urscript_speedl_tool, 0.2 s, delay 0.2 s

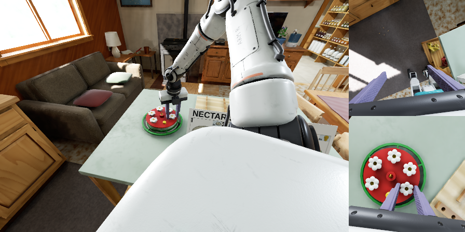R -11 467 561, -4 99 15, 95 0 30, 43. L -431 117 -56, 0 100 0, 47 0 88, 128. Base. Head -62 40. Camera 526, 0 64 77, 100 0 0

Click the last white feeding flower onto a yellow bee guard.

speedl(in_tool([-0.019, 0.053, -0.080, 0.01, 0.00, -0.04]), a=5) # right
rq_move(152) # right
speedl(in_tool([0.000, 0.000, 0.000, 0.00, 0.00, 0.00]), a=5) # left
rq_move(0) # left
set_base([0.000, 0.000, 0.00])
set_head([0.00, 0.00])
